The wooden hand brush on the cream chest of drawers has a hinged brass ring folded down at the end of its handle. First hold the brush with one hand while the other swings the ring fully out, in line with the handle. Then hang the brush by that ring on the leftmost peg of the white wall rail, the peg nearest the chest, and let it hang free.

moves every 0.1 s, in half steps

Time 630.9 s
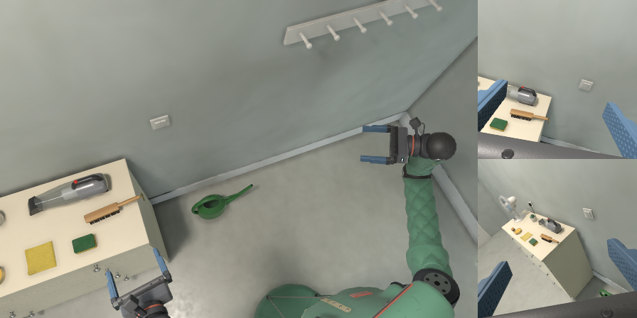C566 R609747375407533518525517595110e709841386 L444730279454536581588503548110e432817181

R504498498 L504496498
L500506503500498500500
L495522511500494497496
L484546523499488494500
L474568533499482492500
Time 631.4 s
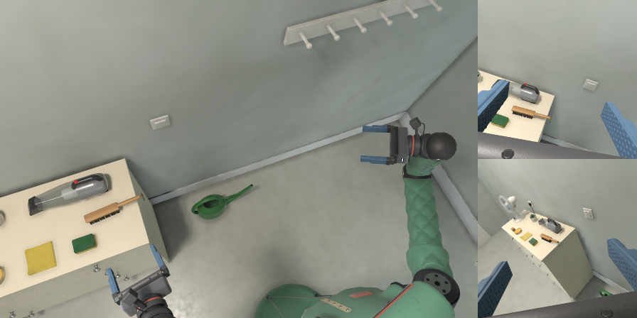C566 R609747374407533518525518595110e709841386 L441738283450538578584501554106e433820182

L467582538498480489500
L467586543498478489495
L467586543498476489500
L468588541498476489500
L467592543498478489500
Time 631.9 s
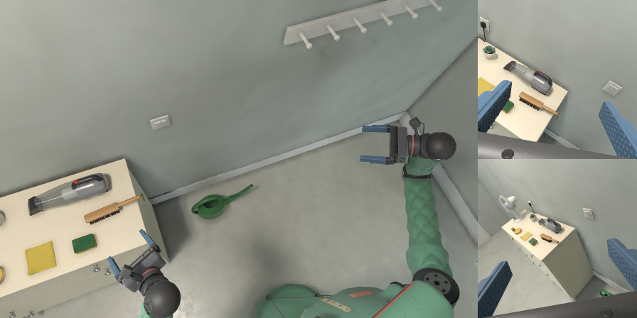C566 R609747375407533518525518595110e709841386 L431763295440546565571493570101e435832183

L468588541497478490495e505510489
L465590541498476489500e503498485
L466588540498478489497
L467590543498478489500
L467588543498476489500
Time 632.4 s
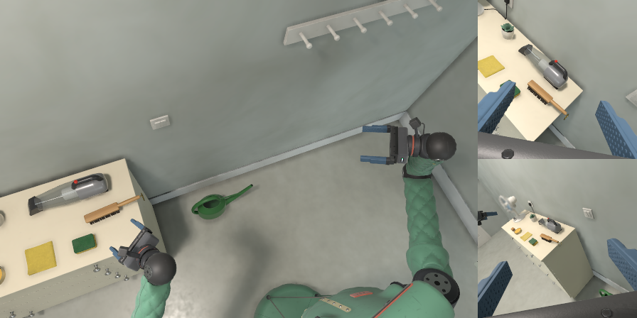C566 R609747375407533518525518595110e709841386 L420789308432554550553488584093e437834181

L467590543498476489500
L468590541498478489495
L470584538497480490500
L475572534499482492500e483444517
L478566531499482492497e481442519
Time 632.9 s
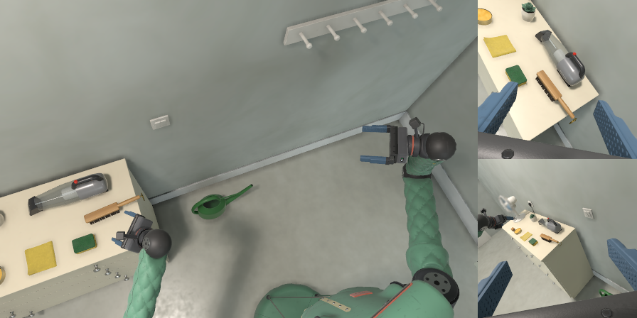C566 R609747375407533518525518595110e709841386 L411812319429561535533485593085e434824182

L474568528500482490500e489496539
L470574530500482490500e499562566
L472584539498480489500e505598585
L470588545498478489495e507590589
L470590545498478489500e506566584
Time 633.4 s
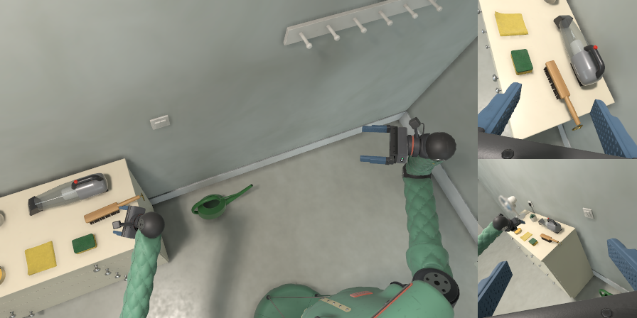C566 R608747375407533518525518595110e708841386 L402836330430569520513484598080e433834196

L469588542498478489497e503540574
L471584540500478490500e501524570
R506496495 L471588540500476490500e502524576
L471586540498478489500e505528578
L469588542498478489495e507526579
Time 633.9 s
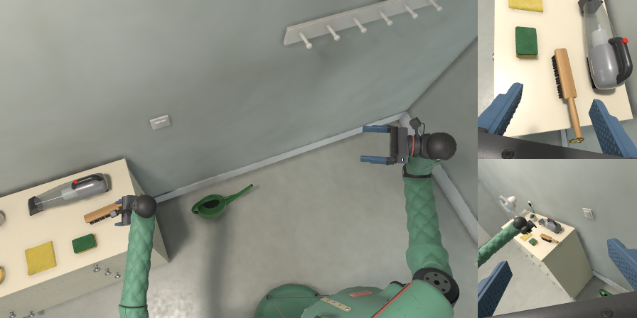C566 R609747374407533518525517595110e709841386 L393861342436576504490486598072e433840213

L468590544498478489500e510526581
L469588542498478489497e512524583
L472588542498478489500e515524588
L472586542500478490500e516518591
L472584542500478490500e522524595
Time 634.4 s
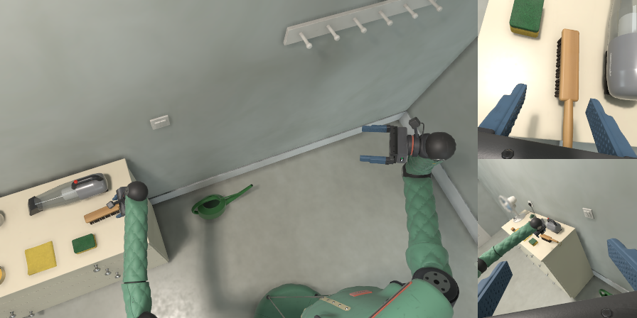C566 R609747375407533518525518595110e709841386 L383887354445583489467490594069e436845232

L472580539500478490497
L480564530499484492500e526524583
L488542521499490494500e514502562
L493518510501494498500e507494542
L502502501
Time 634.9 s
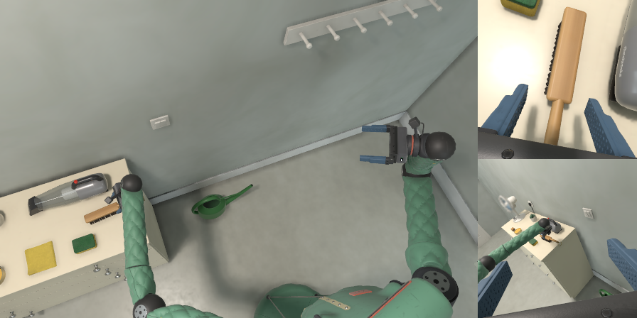C566 R608747375407533518525518595110e708841386 L378900361451585482456493590066e439847247

hold
hold
hold
hold
hold
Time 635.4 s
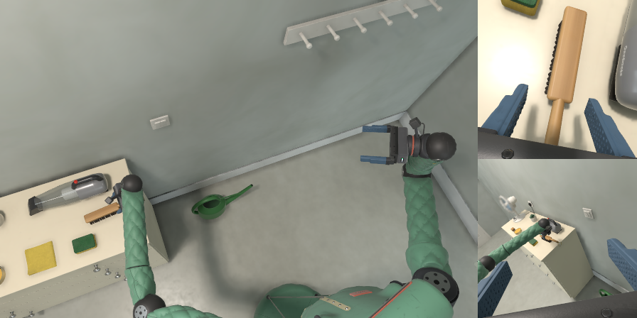C566 R609747375407533518525518595110e709841386 L379900361451585483456493590066e439847247

R504498498 L502494497
L502492497
hold
hold
hold
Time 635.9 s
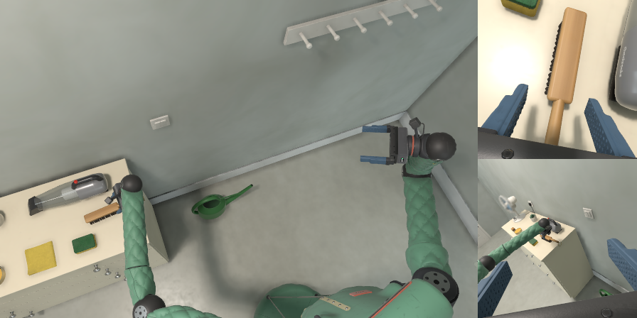C566 R609747374407533518525518595110e709841386 L379900361451585483456493590066e439847247

L496506499
L487518501500498500496
L476534500
L468546499501500498500
L467548494
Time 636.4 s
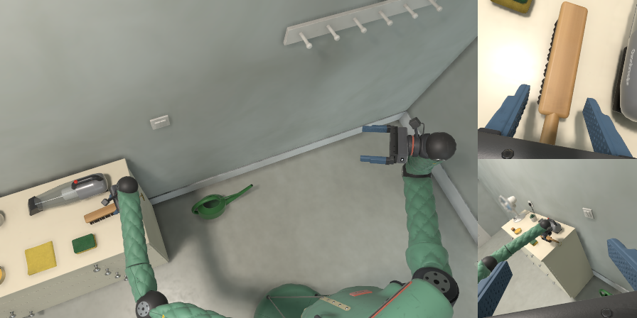C566 R609747375407533518525518595110e709841386 L372909361452586483455493589062e441849250

L474542491
L483532490
L489520492
L496506495
hold
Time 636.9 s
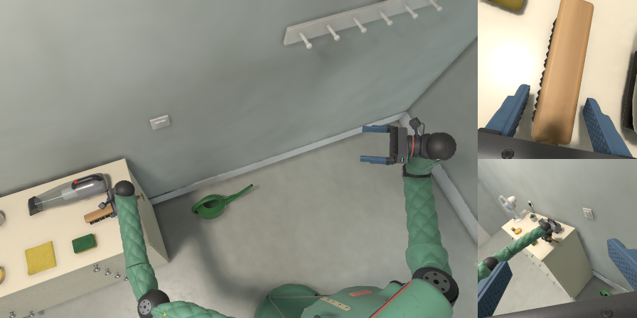C566 R609747374407533518525518595110e709841386 L368916359452586483456493589062e442851251

hold
L501496498500498500460
L501496498500498500460
L504494498500500500460
hold
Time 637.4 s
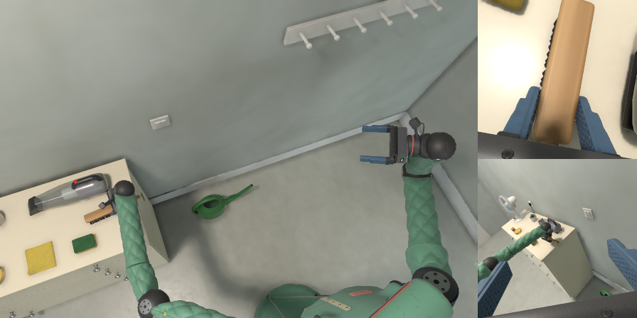C566 R609747375407533518525518595110e709841386 L368916359452586482455493589040e442851252

L502496497500500500460
hold
hold
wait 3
L506478499
L511458498
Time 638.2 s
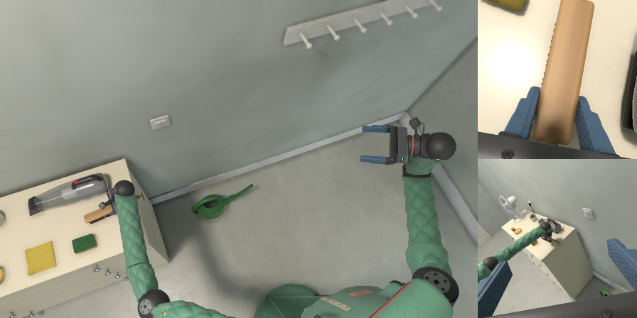C566 R609747375407533518525518595110e709841386 L368915359452586482455494589040e442851251

L521432498
L534414500502500497500
L548408505504502491500
L562412510505502486500
L580422516506502482500
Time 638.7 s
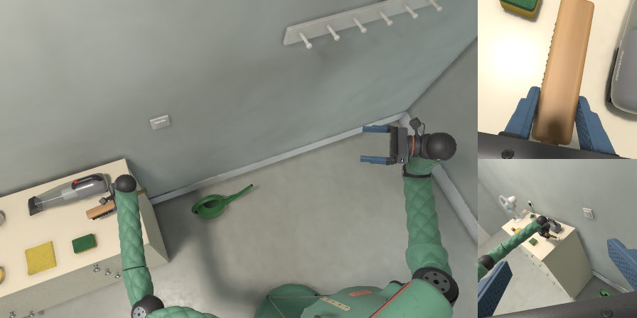C566 R609747374407533518525517595110e709841386 L378895360457589485456494589040e438845246

R500500500 L591434521508502476500
R489508502501498498500 L598452524510504473500
R474518506502494494495 L607462526512504469500
R452534512503488490500 L612470527511504468500
R435546515505486486490 L612474527512504467500
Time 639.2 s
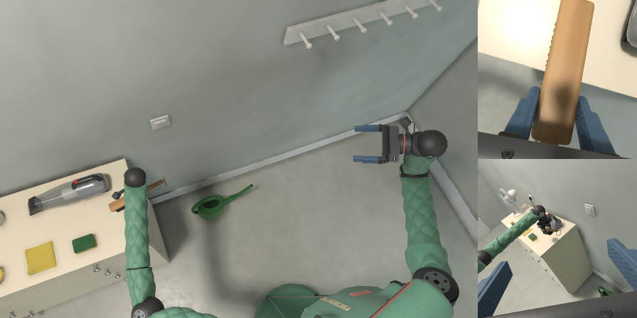C566 R602751376408537514521515597105e705842386 L405883367481598495457496590040e438846245

R425554518506484485500 L610476528512504467500
R421556520506484482496e448520504 L615472529512504467500
R421556520506484482500e443518503 L615472529512502467500
R423558518506484482496e446514503 L614472526512502467500e513512527
R421558517506484482500e446512503 L616470527512504467500e511510525
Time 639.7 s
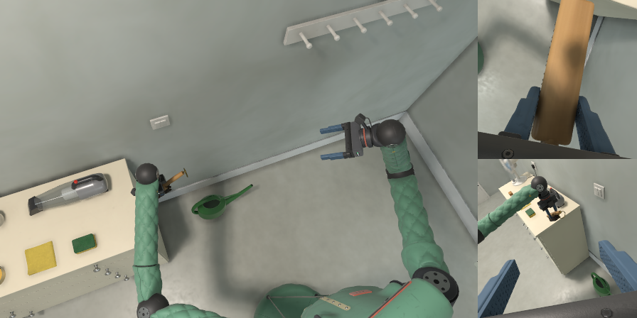C566 R579768382414551502507508599092e692845388 L435877375511599506459499591040e441851248

R423556518505484484496 L612468527514504468500
R421556520505484484500 L615470529514504468500
R422558522507484483496 L616470527512504467500
R423556521507484483500 L616470527512504467500
R421556520506482482495 L615468529513504465500
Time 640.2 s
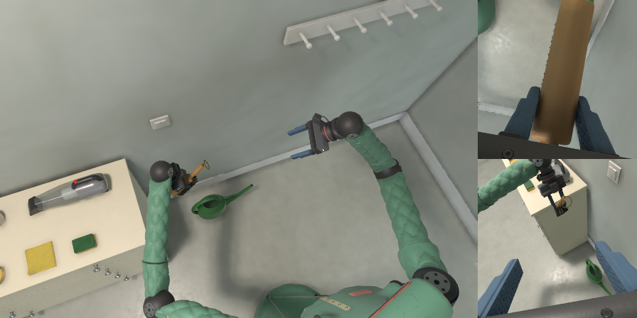C566 R557784388424565492492503600084e678845389 L464870382540590516462500593040e446859253

R421556520506484482500e432496502 L612468527513504465500e542550541
R420556521507484483496 L614466526514504468500e545552543
R423554521506484485500 L613468525512504469500e547548541
R425554522505484484496 L612466527512504467500e551548542
R429550520505484484500 L606468525511504468500
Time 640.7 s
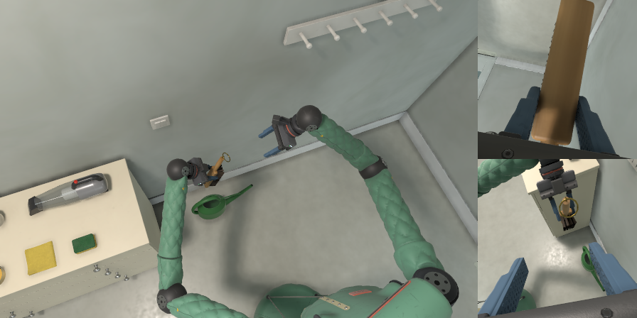C566 R534801394438577484476501597071e661842390 L494862390566572523466501594040e457872260

R435546517506486485500 L595472522511502471500
R451534514505490489500 L573476516510502480500
R470518508504494495500 L546482508505502486500
R489506502502498497500 L523488502503500492500
R501500498 L511494498
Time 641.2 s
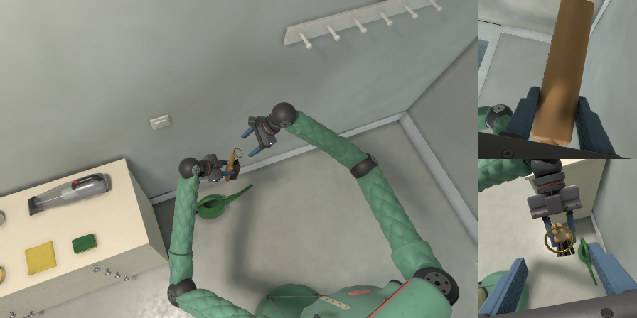C566 R522810398448583482468500595071e651838390 L510858394577558526467500595040e464879264

hold
hold
R503496500
hold
R504494498 L503496500
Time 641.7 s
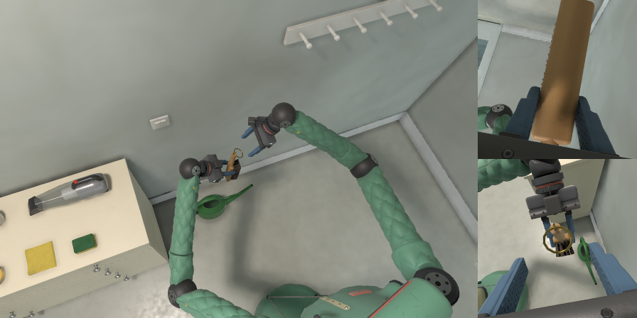C566 R522810398448583482468500595071e651838390 L510858394577558527467500594040e464879264

L504496501
R507494497
L504496498
hold
hold
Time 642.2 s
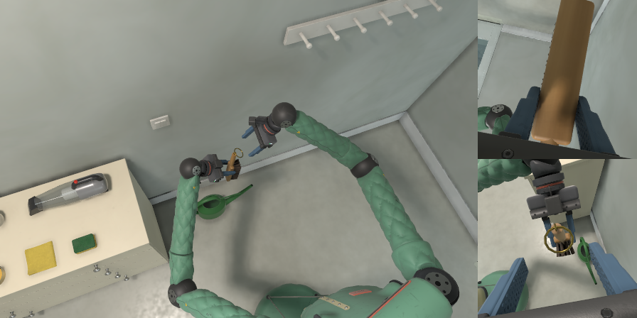C566 R522809398448583482468500595071e651838390 L510858394577558527467500594040e465879264

R492512497499500502497
R482530494
R471548489500498500500
R467556488500498500497e473532483
R471548489
